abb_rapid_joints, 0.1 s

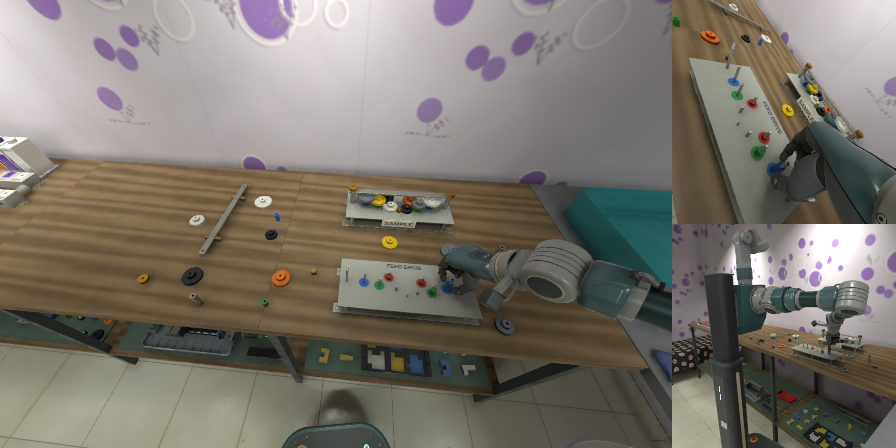R joints 54 96 -79 129 65 -33 18, 394 -292 72, 1 1 -100, 90 43 1, 10, tips 16 29 124, 15 64 125, 7 44 66, -10 41 58, -22 41 52. Torso joints 673. Base. Camera 130 -11 592, 67 -5 -74, -7 -100 0
MoveAbsJ [54.4,95.8,-78.6,128.9,65.1,-32.8,18.4], vmax, fine, tool0;
g_MoveTo 10.2;
Set_thumb [16.2,29.0,124.3];
Set_index [15.1,64.3,125.4];
Set_middle [6.9,44.0,66.2];
Set_ring [-9.8,40.7,57.8];
Set_little [-21.9,40.6,51.6];
Set_torso [672.5];
Set_base [0.0,0.0,0.0];

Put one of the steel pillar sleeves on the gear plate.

MoveAbsJ [54.5,96.0,-78.3,129.0,65.6,-33.1,18.1], vmax, fine, tool0;
g_MoveTo 10.9;
Set_thumb [16.0,28.4,124.3];
Set_index [14.8,64.9,125.3];
Set_middle [5.9,43.4,72.0];
Set_ring [-9.9,40.6,62.1];
Set_little [-21.4,39.6,56.8];
